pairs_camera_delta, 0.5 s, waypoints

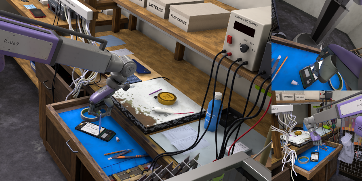R -138 110 1522, 3 93 37, -98 10 -17, 0, tips 18 39 103, 20 56 103, 7 33 70, -8 29 64, -17 31 56. Camera 934, 10 -87 -48

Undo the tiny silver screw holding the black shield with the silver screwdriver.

position x=+2 y=+0 z=+0 rotation rx=-5.7 ry=+49.0 rz=+26.6 thumb thumb_x=+3 thumb_y=+19 thumb_z=-15 index index_x=+3 index_y=-15 index_z=-11 middle middle_x=+0 middle_y=+0 middle_z=+0 ring ring_x=+0 ring_y=+0 ring_z=-1 little little_x=+1 little_y=+0 little_z=+0
